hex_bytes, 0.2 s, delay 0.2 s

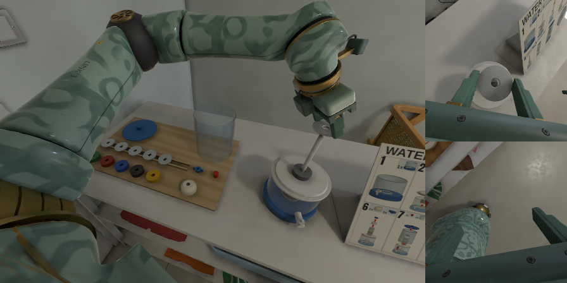R 437 601 -139, 0 100 0, 72 0 -69, 110. L 259 235 316, 55 83 11, 19 0 -98, 52. Base. Head 36 42. Camera 1337, 0 67 74, 100 0 0

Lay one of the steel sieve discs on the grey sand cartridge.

8008008008008008000007418079088008008009DC800800800800800
